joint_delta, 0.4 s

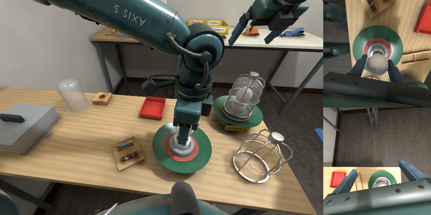R joints 95 34 -58 79 -110 98 26, 609 -206 274, 52 10 -85, 21 -98 2, 110. L joints 132 7 -116 107 -52 65 163, 345 -18 120, 0 0 -100, 99 -14 0, 54. Torso joints 331. Base. Head 7 42. Camera 112 11 405, 74 10 -67, 13 -99 0

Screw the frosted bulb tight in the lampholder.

R500500500501500500500500 L479510522501475520382494
